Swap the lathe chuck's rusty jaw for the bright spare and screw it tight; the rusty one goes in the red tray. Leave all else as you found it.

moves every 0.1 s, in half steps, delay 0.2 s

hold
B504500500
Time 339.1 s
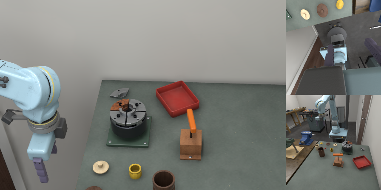C542 R436708428500600500490500400072e358640441

B512500500
B517500500
hold
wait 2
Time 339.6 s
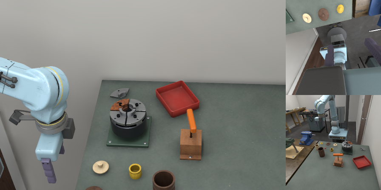C542 R442708427500600500490499400072e362640441

hold
hold
hold
R500498500
R500492500e500490500
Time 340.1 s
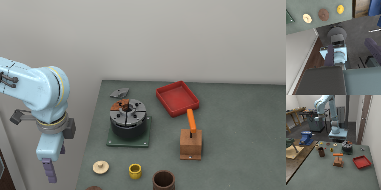C542 R441708427500600500490499400072e362640441

R500478500e500476500
R500464500e500464500
R500452500e498458500
R500446500e498458500
R500452500e500460500
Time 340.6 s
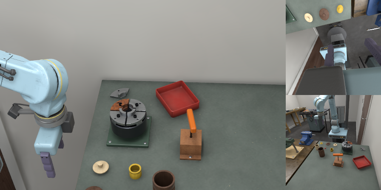C542 R441702428500600500490500400072e362635441

R500462500e500462500
R500464500e502462500
R500462500e500460500
R500462500e500460500
R500464500e500460500
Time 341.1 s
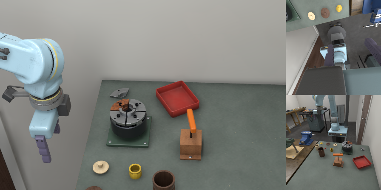C542 R441690427500600499490499400072e362624441

R500464500e500460500
R500470500e502460500
R500486500e502474500
hold
hold
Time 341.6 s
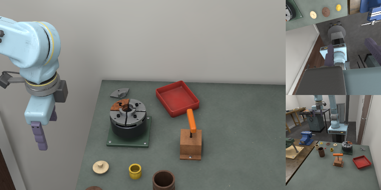C542 R441680427500600500490500400072e362613441

hold
hold
R520510511500486498464
R541524525500472498500
R564536541499460498500
R579544548499450496500
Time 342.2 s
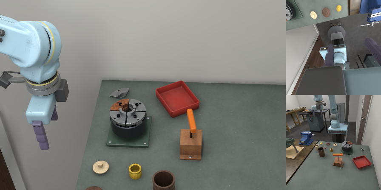C542 R443681428501600500495500400072e364612441

R586550552500442494500
R591554556500440494500
R591552558498440493500
R593554558498438493500
R593554556498438493500
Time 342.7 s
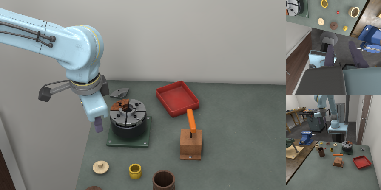C542 R464694441504600500541498409036e383620441

R593554556496438493500
R593552558496440493500
R593552558496440493500
R593554556496440493500
R593554556494438492500
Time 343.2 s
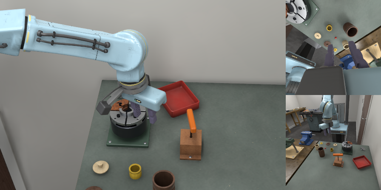C542 R489708457509600500584493447036e406637444

R584548552493444494500
R573542545495452495500
R554530532497466495500
R534520521497478497500
R516508510499488498500
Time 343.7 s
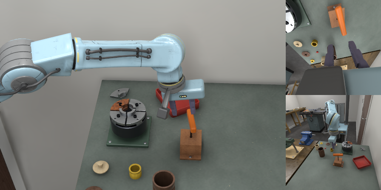C542 R512722471513599501599487498036e426664452

hold
hold
R500500500
hold
hold
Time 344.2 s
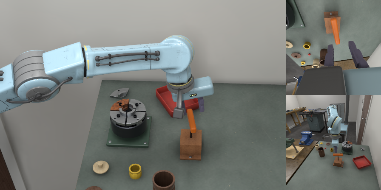C542 R517725474515599502599485508036e430672455

hold
R502520499498500501500
R504542499498502501500
R508554500498502501500
R508554500
R508548500
R508538500
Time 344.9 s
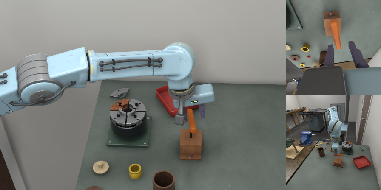C542 R518732474514599500599486508036e431676456

R506518500
hold
hold
R500500502500500502464
hold
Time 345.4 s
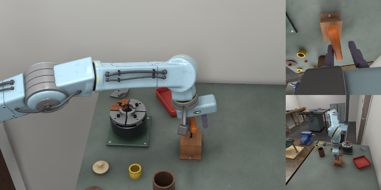C542 R519740474514599500599486508036e433682457

R500500500500500500500
hold
hold
hold
hold
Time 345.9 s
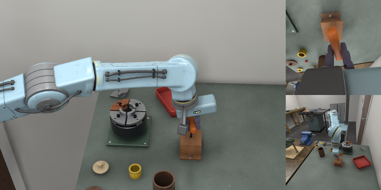C542 R519740474513599500599487508017e433682457

hold
R502492500
R500484500
R500476498
R502472499
R502468500
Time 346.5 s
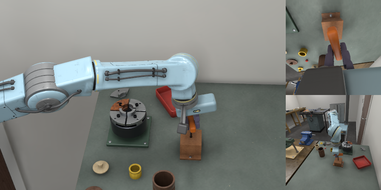C542 R519739474512599500599488508017e433682457

R502470500500500500500
R500472500500500502500
R498478500500500502500
R496476499
R494476499500502498500
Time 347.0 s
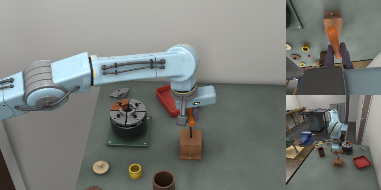C542 R518731474510600499599490508016e433682458

R484472500500508500500
R471466501502518500500
R466466506504546501500
R468474511508572502500
R471480516508586502500
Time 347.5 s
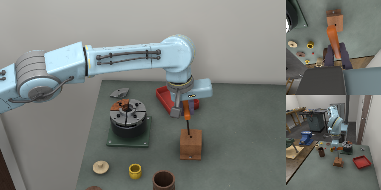C542 R514724474510599499599490501015e429671457

R470480513508590502500
R470478513508594502500
R469476515507596504500
R469476515507596504500
R470478513508598502500
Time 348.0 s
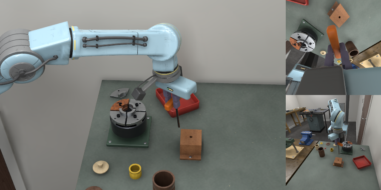C542 R506718477509600499570493429015e422658459

R470478513508596502500
R469478515505596503500
R472482514505596503500
R471486516506598501500
R469490515506596501500
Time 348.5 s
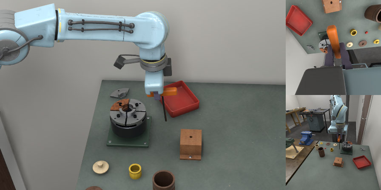C542 R497712481506600499486500401015e415649464

R469494515505596503500
R470500513503596503500e478484521
R470504513503596503500
R470504513503596503500
R469504515503598503500
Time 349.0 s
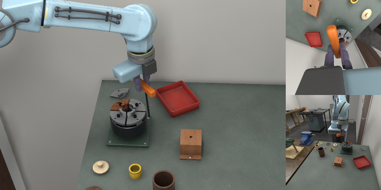C542 R489709485504600499413503451015e408643471

R469506515503598503500
R470506513503596503500
R472506514501596502500
R472506514501596502500
R472506514501588502500
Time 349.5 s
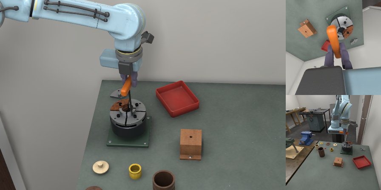C542 R481711489502600500408502540015e401640479

R477502511500574502500
R482502508500556502500
R488502505500538500500
R496502501500518500500
R498500501500506500500
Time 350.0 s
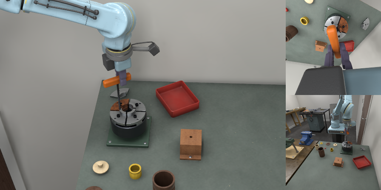C542 R474712492500600500460500592015e395639487

hold
hold
hold
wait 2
R504500517
R508502535502502499500
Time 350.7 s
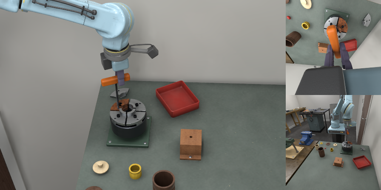C542 R473712492500600500468500595015e394639488

R510504542
R508504535
R503506521500500498500
R496508507
R494508499
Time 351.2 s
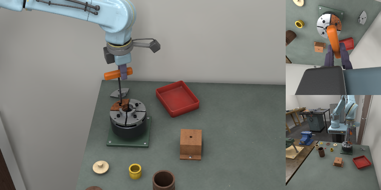C542 R475713500501600501469500595015e396642492

R496508499
R496508499
R496506499
R498504500
R498504500
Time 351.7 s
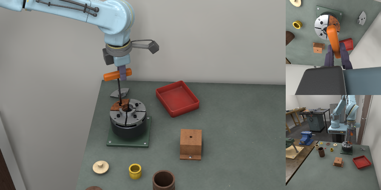C542 R474715501502600501469500595015e395642492

R498506500
R500508502500492502500
R500508506500452502500
R499502512500408500500
R497502514500388500500
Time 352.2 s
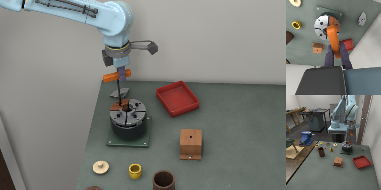C542 R474716501502600501467500594015e395642492

R495502513500386502500
R491504510500386502500
R488504507501386502500
R486506505500386502500
R487506503500394502500
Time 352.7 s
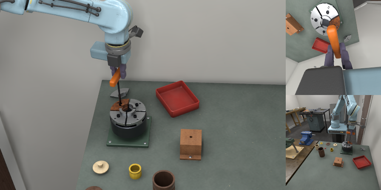C542 R473716504501600501403501524015e397639485

R491506502500432502500
hold
hold
hold
R494504499500454502500
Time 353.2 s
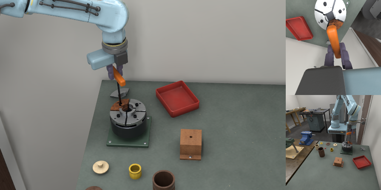C542 R471716505499600501412500453015e398638480

R488504497500406500500
R487504493500388500500
R488504491500388502500
R490504489498388501500
R493504486498390500500
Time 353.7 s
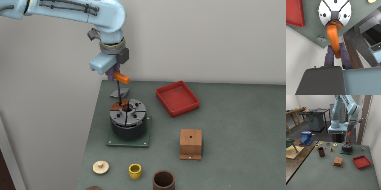C542 R469716505499600501450500413015e399636475

R496504484500390500500
R498504483500390500500
R501504486498394500500
R503504486498392500500
R508504485498392500500
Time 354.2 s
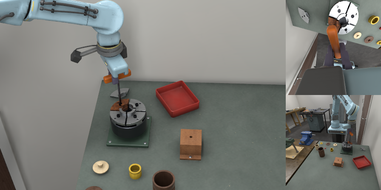C542 R467716502499600500550500414015e401635467

R510504486500394500500
R511504488500396500500
R513504491500394498500
R514504495500394498500
R513504497498396500500
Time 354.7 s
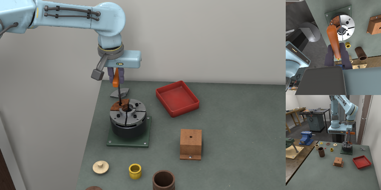C542 R469716499500600499600500497015e404636459

R515504500500398500500
R514504501500398500500
R512504503502412500500
R506504501502452500500
R502504500500486500500
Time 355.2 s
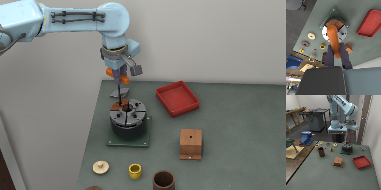C542 R472716499502600499556500583015e409640453

R500504500500498500500
hold
hold
hold
R500494500500508500500
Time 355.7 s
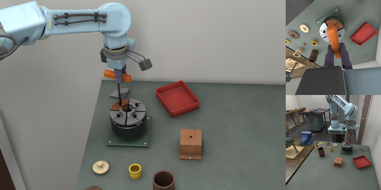C542 R473716499502600500537499593015e410641452

R498486500500520500500
R494486499500554500500
R491492496500588500500
R488498497500604500500
R486500499500604500500
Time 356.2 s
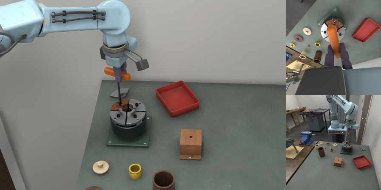C542 R472714499502600500554499584015e408639453

R487498503500602500500
R488498505500604500500
R488500505500606502500
R490500508500604502500
R491500510500604500500
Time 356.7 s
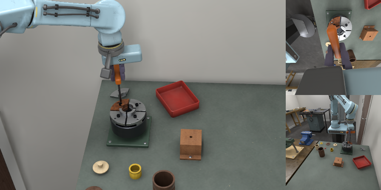C542 R469714499501600499600499501015e403635459

R495498513500608500500
R497498514500608500500
R500500515500610502500e496502524
R502500515500610502500
R505500512500610502500
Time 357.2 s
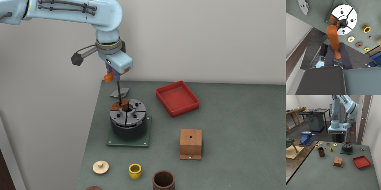C542 R467714502499600499555499416015e400634467

R508500510500610500500
R510500509500612500500
R511500507500612500500
R513500505500614500500
R514498501500616500500
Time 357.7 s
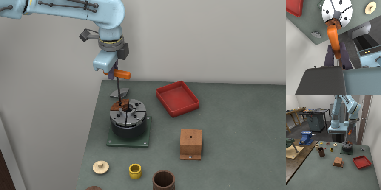C542 R469714505498600500454500411015e399635474

R515500498500614502500
R514500495500614500500
R512500493500614500500
R509498490502614500500
R507500487502612500500
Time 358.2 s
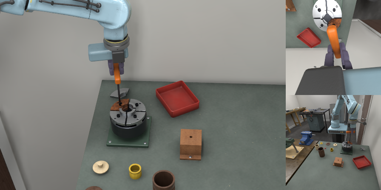C542 R472714505499600501400499499015e398638482

R505502487500610500500
R502512492500572500500
R501522496500526500500
R500518498
hold
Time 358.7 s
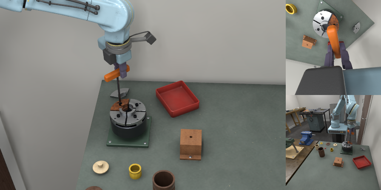C542 R474714502501600502441499581015e396640489

hold
R499510506498456500500
R498510510498414500500
R495510511498398500500
R494510507498410500500
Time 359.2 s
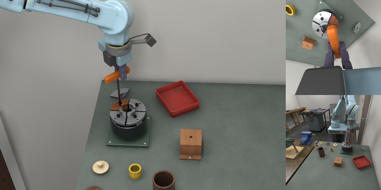C542 R474715503501600502434499575015e396640488

R498510500500480500500
R506510493500556502500
R507512489498594501500
R505510489498594501500
R502510492500558500500
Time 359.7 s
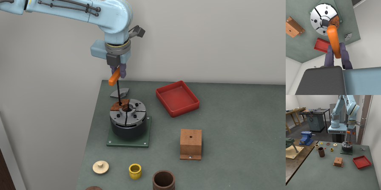C542 R474715504501600503413499549015e397640486

hold
hold
hold
R500500502
R500494502
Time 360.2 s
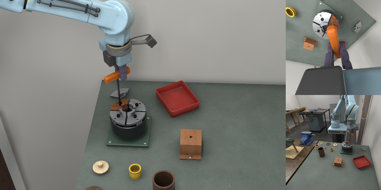C542 R474715502501600502443499582015e396641489

R500492500
R500498500500500500500
R500508500
R500516500
hold
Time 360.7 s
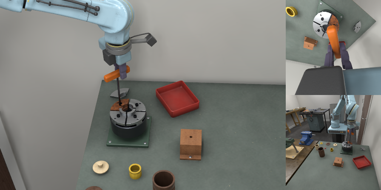C542 R474715502501600502443499582015e396640489

R500510500
hold
hold
R500500500
R500492500
hold
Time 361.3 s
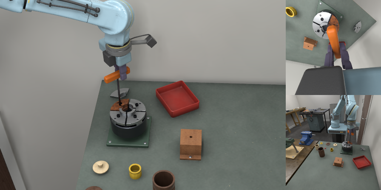C542 R474715502501600502443499582015e396641489

R500498500
R500510500
R500516500
R500510500
hold
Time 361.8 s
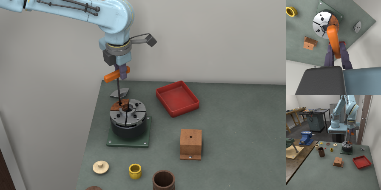C542 R474715502501600501443499582015e396641489

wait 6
R502500500
R502494500
R504490501
R504492501
R502500500
